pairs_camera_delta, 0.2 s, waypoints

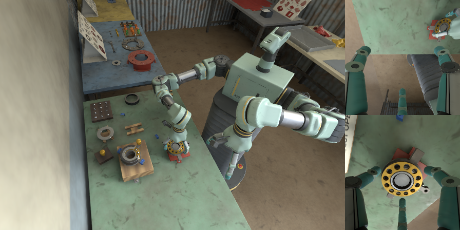R 19 162 1010, -7 65 75, 94 -21 27, 105, tips 0 -60 147, 52 30 147, -53 30 147. L 202 145 686, -7 65 75, -76 -53 38, 142, tips 0 82 147, 71 -41 147, -71 -41 147. Base. Camera 928, 7 -65 -75

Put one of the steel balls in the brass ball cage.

R: position x=+2 y=-20 z=-22 grip=+1 thumb thumb_x=+0 thumb_y=+0 thumb_z=+0 index index_x=+0 index_y=+0 index_z=+0 middle middle_x=+0 middle_y=+0 middle_z=+0 | L: position x=+0 y=+0 z=+0 rotation rx=+0.0 ry=+0.0 rz=+0.0 | base forward=+0 left=+0 turn_left=+0.0
